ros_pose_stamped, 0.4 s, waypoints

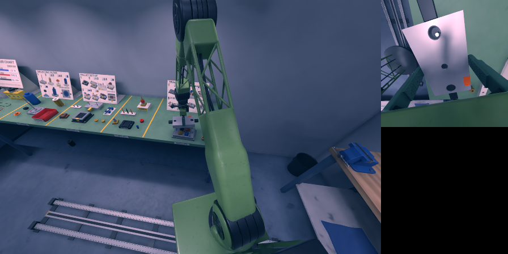R 768 55 155, 0 0 -100, 99 -16 0, 104. Base. Camera 19 176 858, 67 -16 -72, -23 -97 0
pose: {position: {x: 0.7682, y: 0.0547, z: 0.1552}, orientation: {x: 0.761, y: 0.649, z: 0.001, w: 0.002}}
gripper: {position: 0.1039}
base: {forward: 0.0000, left: 0.0000, turn_left: 0.000}

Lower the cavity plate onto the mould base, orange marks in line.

pose: {position: {x: 0.7473, y: 0.0559, z: 0.1355}, orientation: {x: 0.840, y: 0.542, z: -0.001, w: -0.001}}
gripper: {position: 0.0940}
base: {forward: 0.0001, left: 0.0000, turn_left: 0.000}
